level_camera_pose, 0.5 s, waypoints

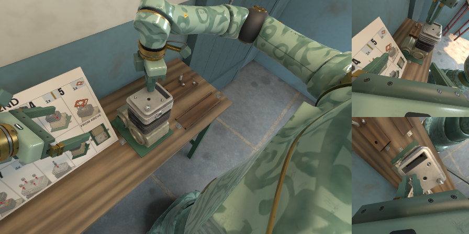R -13 446 401, -1 100 0, 33 0 -94, 12. L -201 434 240, 46 58 67, 83 -1 -56, 110. Base. Camera 1457, 12 83 55, 99 -15 0
R497612350499600500533500406012 L450608310546558567583499444110 B500500500

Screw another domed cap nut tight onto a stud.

R497612350500600500561500421023
